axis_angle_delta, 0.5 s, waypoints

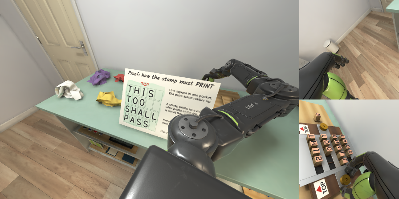R 13 -817 59, 0 1 -100, 69 -72 -1, 32, tips 15 23 125, 23 70 125, 6 70 125, -10 41 66, -22 39 60. L 523 267 226, 0 0 -100, -100 0 0, 96, tips 15 12 123, 21 -106 124, 4 -106 125, -13 -107 122, -28 -104 102. Base. Head -60 40. Camera 61 -75 466, 38 -66 -65, -87 -50 0

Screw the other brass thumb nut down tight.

right position: 0.1 0.0 -0.2; rotation: -0.02 -0.01 1.00 19.8; gripper: 3.3; thumb: 0.0 0.0 0.0; middle: 0.0 0.0 0.0; ring: 0.0 0.0 -0.1; little: 0.0 0.0 0.0
left position: 0.1 0.0 0.0
base: 0.0 0.0 0.0
head: 0.1 -0.1
